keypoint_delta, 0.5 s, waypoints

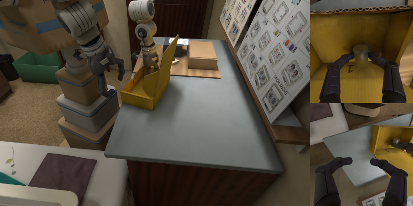R -119 354 472, 23 95 19, 35 -26 90, 40, tips 0 -29 130, 0 28 130. L -2 495 702, 13 99 -5, 36 0 93, 28, tips 0 23 145, 0 -22 146. Base. Camera 535, 0 67 74, 100 -1 0

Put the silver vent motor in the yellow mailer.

R500500500498501496502499505t500498503i500503503 L500513501495499486506499513t500479492i500531486 B500500500
